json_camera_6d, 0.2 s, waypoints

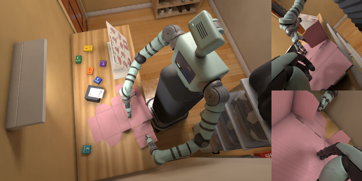R -51 168 1323, 1 40 92, 10 91 -40, 81, tips 13 -7 103, 18 89 104, 4 89 105. L 95 381 1228, -14 22 96, 45 88 -14, 29, tips 13 -11 91, 13 -68 91, 5 -36 62. Base. Camera 1300, -2 -38 -93
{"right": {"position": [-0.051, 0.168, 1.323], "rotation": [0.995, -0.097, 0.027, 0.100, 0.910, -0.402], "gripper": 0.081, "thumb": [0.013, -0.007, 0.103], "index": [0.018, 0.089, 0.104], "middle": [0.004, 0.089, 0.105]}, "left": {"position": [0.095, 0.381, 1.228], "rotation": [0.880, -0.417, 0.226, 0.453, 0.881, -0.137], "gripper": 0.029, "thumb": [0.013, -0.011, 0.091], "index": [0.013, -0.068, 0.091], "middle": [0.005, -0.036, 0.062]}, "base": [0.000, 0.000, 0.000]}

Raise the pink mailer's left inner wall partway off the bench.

{"right": {"position": [-0.051, 0.171, 1.333], "rotation": [0.995, -0.099, 0.020, 0.099, 0.920, -0.379], "gripper": 0.080, "thumb": [0.016, -0.006, 0.103], "index": [0.018, 0.089, 0.104], "middle": [0.003, 0.092, 0.105]}, "left": {"position": [0.092, 0.377, 1.228], "rotation": [0.881, -0.418, 0.221, 0.455, 0.877, -0.154], "gripper": 0.014, "thumb": [0.013, -0.014, 0.089], "index": [0.013, -0.068, 0.091], "middle": [0.005, -0.036, 0.063]}, "base": [0.000, 0.000, 0.000]}
